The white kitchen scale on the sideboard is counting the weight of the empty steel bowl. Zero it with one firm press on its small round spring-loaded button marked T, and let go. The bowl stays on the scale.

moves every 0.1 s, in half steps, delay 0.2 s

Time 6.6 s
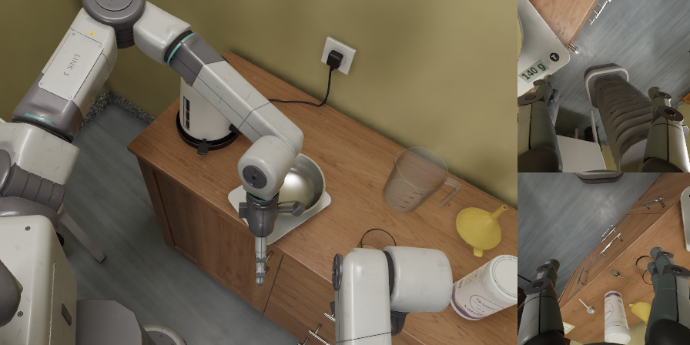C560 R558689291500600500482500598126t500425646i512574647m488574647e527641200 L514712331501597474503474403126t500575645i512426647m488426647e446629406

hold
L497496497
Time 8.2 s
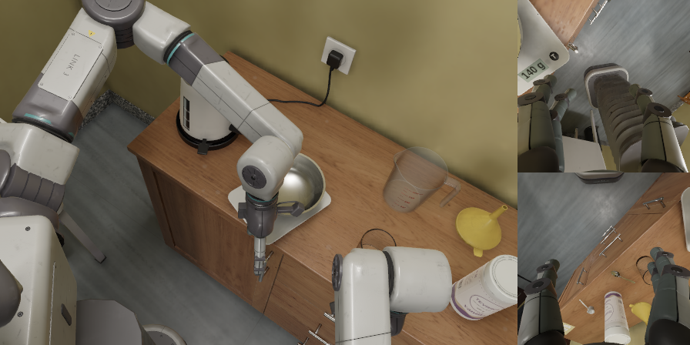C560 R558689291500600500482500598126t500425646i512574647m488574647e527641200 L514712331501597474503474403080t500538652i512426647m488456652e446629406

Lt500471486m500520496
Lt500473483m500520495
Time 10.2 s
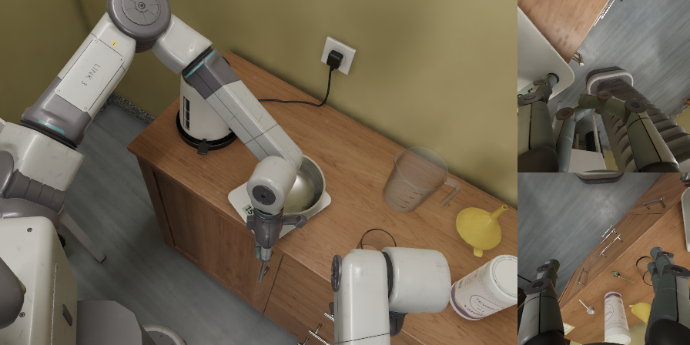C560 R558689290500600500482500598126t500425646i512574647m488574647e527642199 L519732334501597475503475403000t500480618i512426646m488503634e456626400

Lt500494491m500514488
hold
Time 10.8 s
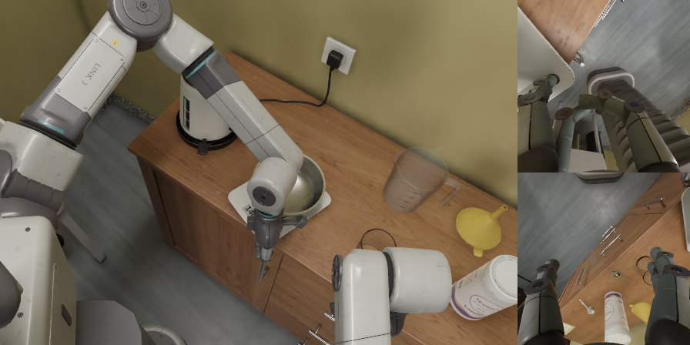C560 R558689291500600500482500598126t500425646i512574647m488574647e527642200 L519731334501597476503476403000t500481619i512437649m488501636e456626400

L490412500t500537506i500484500m500469502
L484402503t500525500i500471504m500475501
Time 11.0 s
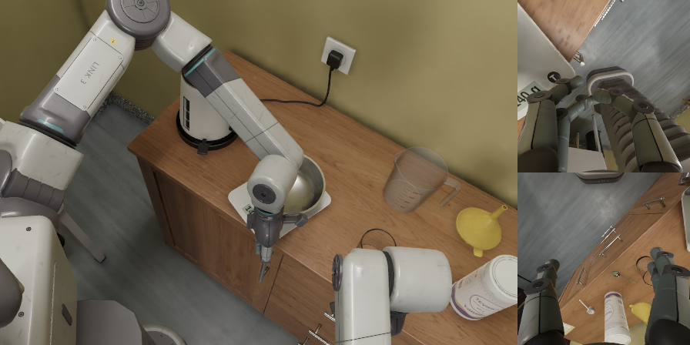C560 R558689291500600500482500598126t500425646i512574647m488574647e527642200 L519727334501597475503475403027t500520644i512476643m488475645e453624401

L478404502t500521499i500471503m500476500
L471408506t500521499i500476501m500479500
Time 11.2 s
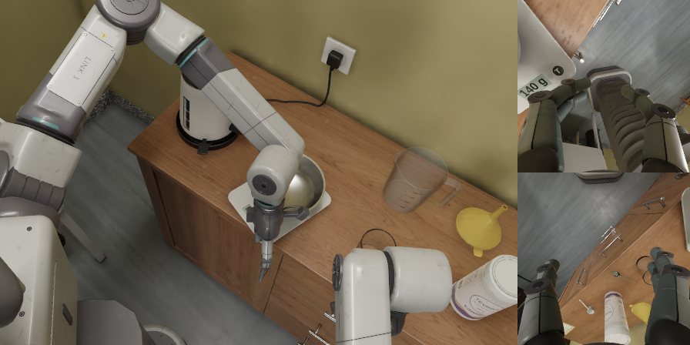C560 R558689291500600500482500598126t500425646i512574647m488574647e527642199 L518718334501597474503474403062t500542647i512465645m488460646e448622403

L464414509t500520499i500480500m500482500
L458426509t500516500i500486500m500484500
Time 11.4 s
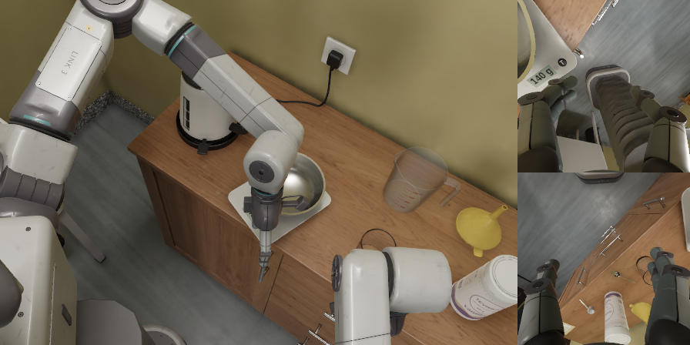C560 R558689290500600500482500598126t500425646i512574647m488574647e527642199 L516710335501597474503474403085t500551646i512451647m488448647e445621403

L456438510i500489500
L461454509t500505500i500494500
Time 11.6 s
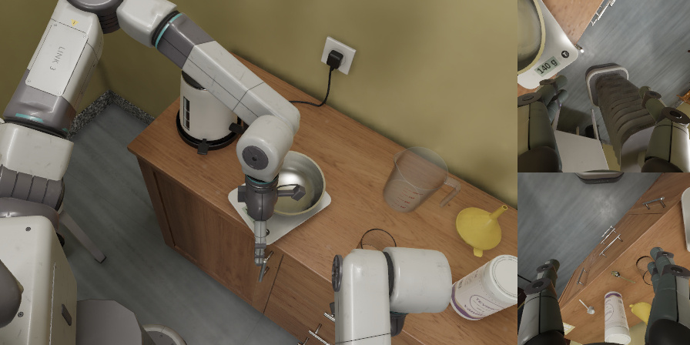C560 R558689291500600500482500598126t500425646i512574647m488574647e527642200 L512699336501597474503474403117t500567646i512435647m488433647e436620406

L465466508
L474478503
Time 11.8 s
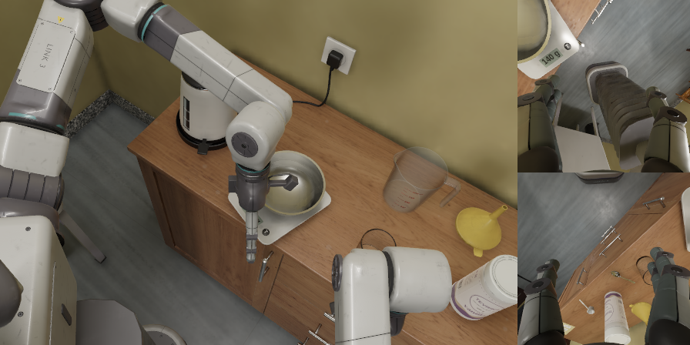C560 R558689291500600500482500598126t500425646i512574647m488574647e527642200 L507694337501597474503474403126t500574646i512428647m488426647e430622408

L481484502
L489492499
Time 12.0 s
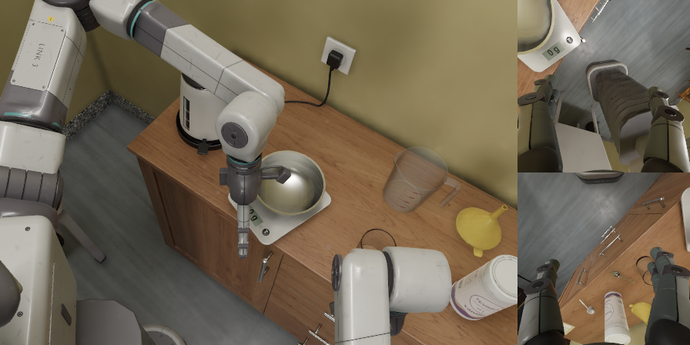C560 R558689291500600500482500598126t500425646i512574647m488574647e527642200 L504691338501597474503474403126t500575646i512426647m488426647e427624408

hold
hold
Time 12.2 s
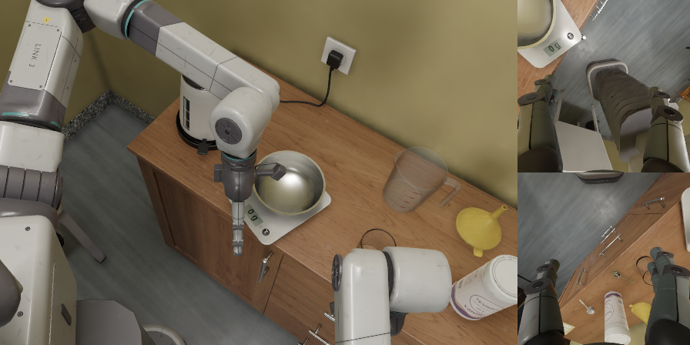C560 R558689291500600500482500598126t500425646i512574647m488574647e527642200 L502690338501597474503474403126t500575646i512426647m488426647e426624409

L499496498
hold
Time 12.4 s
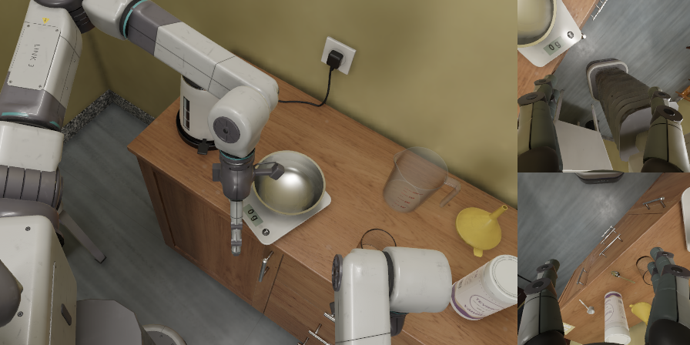C560 R558689291500600500482500598126t500425646i512574647m488574647e527642200 L502690338501597474503474403126t500575646i512426647m488426647e426624409

hold
hold
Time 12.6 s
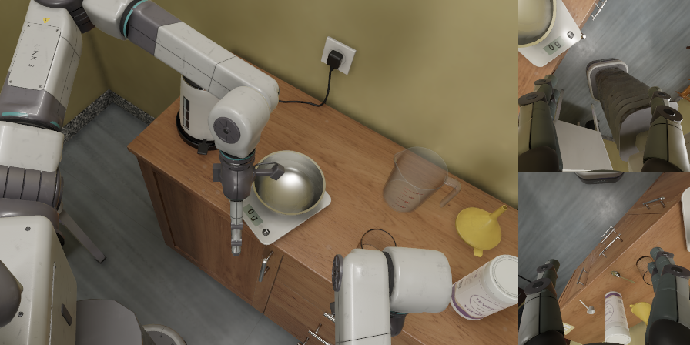C560 R558689291500600500482500598126t500425646i512574647m488574647e527642200 L502690338501597474503474403126t500575646i512426647m488426647e426624409

hold
hold
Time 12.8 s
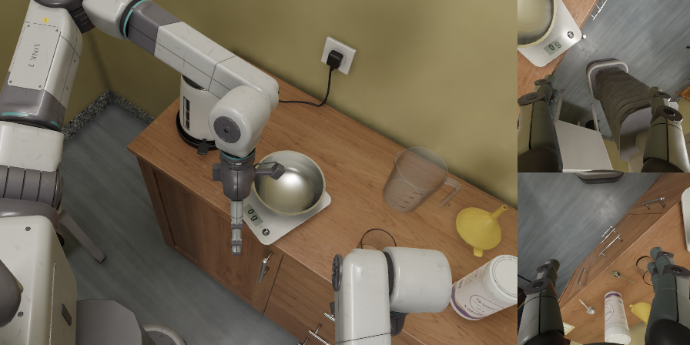C560 R558689291500600500482500598126t500425646i512574647m488574647e527642200 L502690338501597474503474403126t500575646i512426647m488426647e426624409

hold
hold
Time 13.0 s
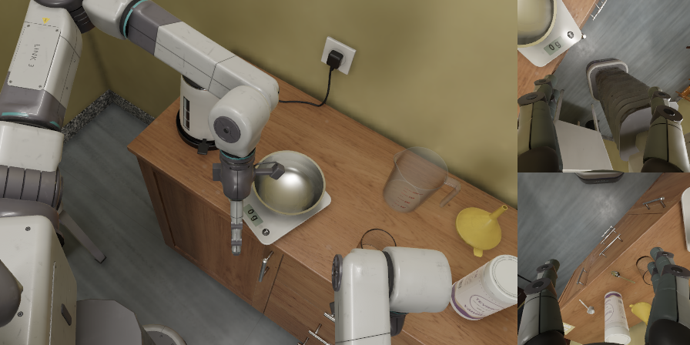C560 R558689291500600500482500598126t500425646i512574647m488574647e527642200 L502690338501597474503474403126t500575646i512426647m488426647e426624409

done
